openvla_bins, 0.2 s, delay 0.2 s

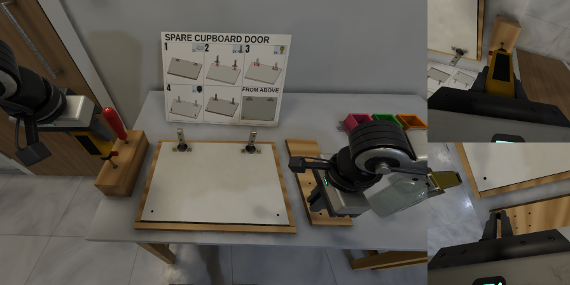R 234 141 416, 0 64 76, 2 -76 64, 10. L -264 -15 398, 1 34 94, -100 0 1, 42. Base. Head 0 50. Camera 1320, 0 -64 -77

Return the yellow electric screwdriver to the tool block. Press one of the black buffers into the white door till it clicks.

128 128 128 128 128 128 0 128 132 133 128 128 128 74 128 128 128 128 128
